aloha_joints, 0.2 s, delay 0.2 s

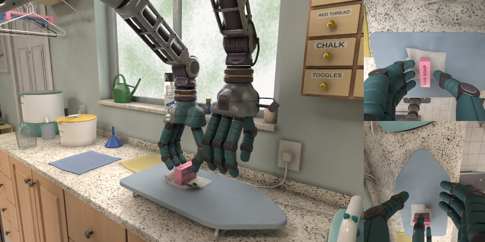R joints 16 38 8 94 -33 49 -166, 711 -350 213, 1 0 -100, -100 4 -1, 98, tips 0 -65 232, 37 62 235, 0 61 235, -37 62 235. L joints -49 73 -44 77 32 52 95, 735 -135 142, 0 0 -100, 0 -100 0, 57, tips 0 44 232, 37 -41 234, 0 -41 235, -37 -41 235. Torso joints 238. Camera 33 -709 485, 75 63 -20, 65 -76 0
[-0.847, 1.275, -0.775, 1.349, 0.553, 0.904, 1.665, 0.28, 0.000, 0.044, 0.232, 0.037, -0.041, 0.234, 0.000, -0.041, 0.235, -0.037, -0.041, 0.235, 0.286, 0.656, 0.144, 1.642, -0.583, 0.862, -2.894, 0.48, 0.000, -0.065, 0.232, 0.037, 0.062, 0.235, 0.000, 0.061, 0.235, -0.037, 0.062, 0.235, 0.238]

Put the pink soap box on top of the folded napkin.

[-0.906, 1.151, -0.833, 1.439, 0.523, 0.961, 1.640, 0.33, 0.000, 0.050, 0.232, 0.037, -0.047, 0.235, 0.000, -0.047, 0.235, -0.037, -0.048, 0.235, 0.286, 0.657, 0.143, 1.643, -0.584, 0.860, -2.893, 0.49, 0.000, -0.064, 0.232, 0.037, 0.062, 0.235, 0.000, 0.062, 0.235, -0.037, 0.062, 0.235, 0.238]
